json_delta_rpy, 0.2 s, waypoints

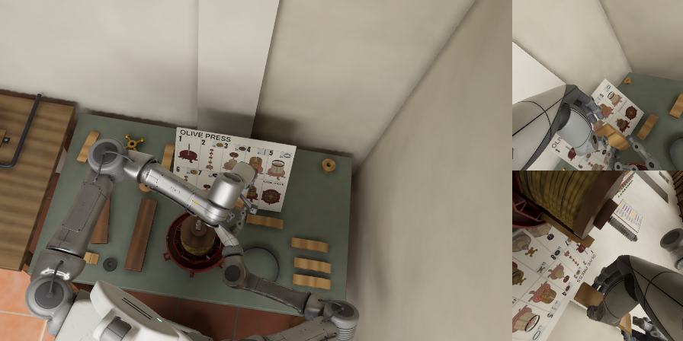R 578 -103 268, 99 -16 1, 16 99 4, 29, tips 15 26 134, 25 71 136, 7 72 136, -11 47 60. L 592 -110 383, 1 3 -100, -99 16 -1, 31, tips 15 -26 134, 26 -73 136, 7 -75 135, -11 -43 71. Base. Camera -9 -191 1769, 44 4 -90, 32 -94 11

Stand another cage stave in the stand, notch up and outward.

{"right": {"position": {"x": -0.2, "y": -0.3, "z": 0.2}, "grip": 0.14, "thumb": {"thumb_x": 2.0, "thumb_y": 27.0, "thumb_z": -8.0}, "index": {"index_x": -2.1, "index_y": -15.1, "index_z": -5.0}, "middle": {"middle_x": -0.4, "middle_y": -13.1, "middle_z": -5.1}, "ring": {"ring_x": 0.0, "ring_y": -0.6, "ring_z": 0.4}}, "left": {"position": {"x": -0.1, "y": 0.0, "z": -15.2}, "grip": 0.22, "thumb": {"thumb_x": 1.0, "thumb_y": -4.0, "thumb_z": 0.0}, "index": {"index_x": 0.0, "index_y": 6.1, "index_z": 0.0}, "middle": {"middle_x": 0.0, "middle_y": 5.1, "middle_z": 0.0}, "ring": {"ring_x": 0.0, "ring_y": 0.0, "ring_z": -0.8}}}
